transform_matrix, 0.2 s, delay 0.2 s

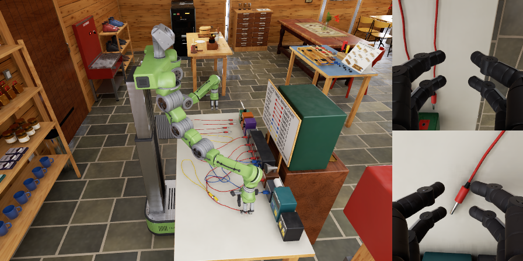R 452 -581 851, -6 -1 -100, -10 100 0, 30, tips 18 -23 146, 18 23 146, -18 23 146, -18 -23 146. L 399 411 903, 0 0 -100, 0 100 0, 30, tips 18 23 147, 18 -23 147, -18 -23 147, -18 23 147. Base. Camera 186 -1363 1918, 2 82 -57, 100 -5 -3
right matrix: -0.993 -0.098 -0.064 0.452 -0.098 0.995 -0.008 -0.581 0.065 -0.002 -0.998 0.851; gripper: 0.030; thumb: 0.018 -0.023 0.146; index: 0.018 0.023 0.146; middle: -0.018 0.023 0.146; ring: -0.018 -0.023 0.146
left matrix: -1.000 -0.001 -0.004 0.399 -0.001 1.000 0.001 0.411 0.004 0.001 -1.000 0.903; gripper: 0.030; thumb: 0.018 0.023 0.147; index: 0.018 -0.023 0.147; middle: -0.018 -0.023 0.147; ring: -0.018 0.023 0.147
base: 0.000 0.000 0.000

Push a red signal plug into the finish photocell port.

right matrix: -0.993 -0.096 -0.064 0.452 -0.096 0.995 -0.008 -0.579 0.064 -0.002 -0.998 0.851; gripper: 0.031; ring: -0.018 -0.023 0.147
left matrix: -1.000 -0.001 -0.004 0.399 -0.001 1.000 0.000 0.411 0.004 0.000 -1.000 0.903
